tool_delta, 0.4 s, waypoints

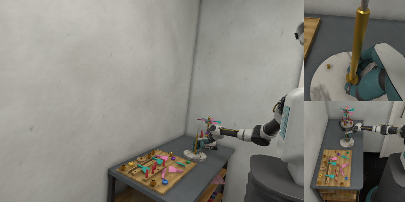R 376 506 1282, -41 86 -30, -59 0 81, 19, tips 15 28 124, 24 62 125, 6 63 125, -10 40 66, -21 39 59. Base. Camera 545, 1 12 99, 100 -9 0

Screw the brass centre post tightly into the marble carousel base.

R499498500486500525483t503530489i498485495m499484494r500500495l501501496 B500500500
